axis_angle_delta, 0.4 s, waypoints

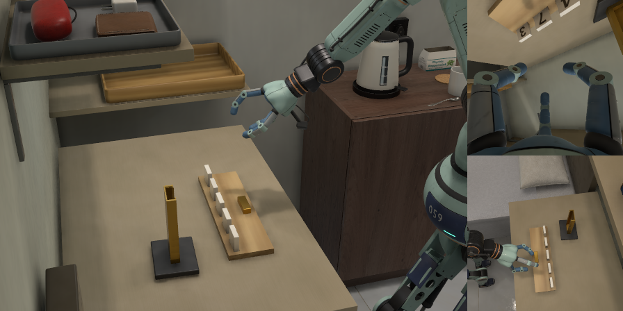R 488 -294 1040, 68 -34 -65, 73 37 57, 67, tips 0 -42 146, 36 20 146, -36 20 146. Camera 1110 960 1729, -37 -79 -49, -90 43 -1

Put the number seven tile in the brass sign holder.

position: 3.8 -1.4 -8.0; rotation: -0.33 0.36 0.87 28.1; gripper: 6.7; thumb: 0.0 0.0 0.0; index: 0.0 0.1 0.0; middle: -0.1 0.1 0.0
